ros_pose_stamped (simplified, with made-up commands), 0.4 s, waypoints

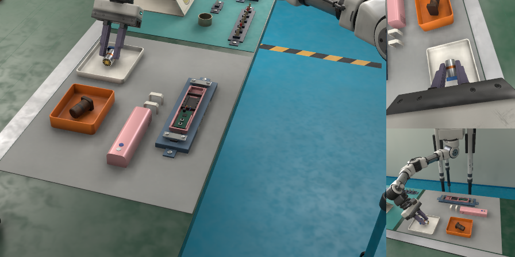R 891 -48 36, 7 60 -80, 100 -10 1, 23. Base. Camera 493 1120 792, 12 -77 -63, -98 -18 3
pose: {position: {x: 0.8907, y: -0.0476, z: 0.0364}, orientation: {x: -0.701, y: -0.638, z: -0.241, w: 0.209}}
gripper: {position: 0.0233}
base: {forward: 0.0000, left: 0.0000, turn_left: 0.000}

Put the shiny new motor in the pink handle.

pose: {position: {x: 0.8486, y: -0.0224, z: 0.0845}, orientation: {x: -0.698, y: -0.640, z: -0.242, w: 0.213}}
gripper: {position: 0.0152}
base: {forward: -0.0001, left: 0.0002, turn_left: 0.000}
